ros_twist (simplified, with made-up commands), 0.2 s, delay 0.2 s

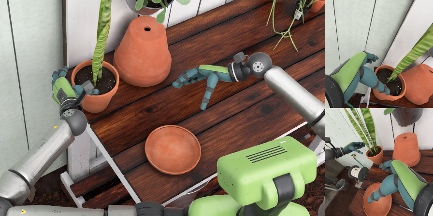R 530 100 213, -60 55 -58, 73 67 -12, 96, tips 15 -12 123, 21 106 124, 4 106 125, -13 107 122, -28 104 102. L 563 430 188, 73 -41 -54, -54 -84 -9, 96, tips 15 12 123, 21 -106 124, 4 -106 125, -13 -107 122, -28 -104 102. Camera -432 336 1493, 57 -10 -81, 1 -99 13

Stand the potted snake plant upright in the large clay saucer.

right_twist: {linear: {x: 0.073, y: 0.110, z: -0.134}, angular: {x: 0.48, y: 0.14, z: -0.20}}
right_gripper: {position: 0.096}
right_thumb: {thumb_x: 0.000, thumb_y: 0.000, thumb_z: 0.000}
right_index: {index_x: 0.000, index_y: 0.000, index_z: 0.000}
right_middle: {middle_x: 0.000, middle_y: 0.000, middle_z: 0.000}
right_ring: {ring_x: 0.000, ring_y: 0.000, ring_z: 0.000}
right_little: {little_x: 0.000, little_y: 0.000, little_z: 0.000}
left_twist: {linear: {x: -0.065, y: 0.016, z: -0.111}, angular: {x: -0.48, y: -0.43, z: -0.10}}
left_gripper: {position: 0.096}
left_thumb: {thumb_x: 0.000, thumb_y: 0.000, thumb_z: 0.000}
left_index: {index_x: 0.000, index_y: 0.000, index_z: 0.000}
left_middle: {middle_x: 0.000, middle_y: 0.000, middle_z: 0.000}
left_ring: {ring_x: 0.000, ring_y: 0.000, ring_z: 0.000}
left_little: {little_x: 0.000, little_y: 0.000, little_z: 0.000}
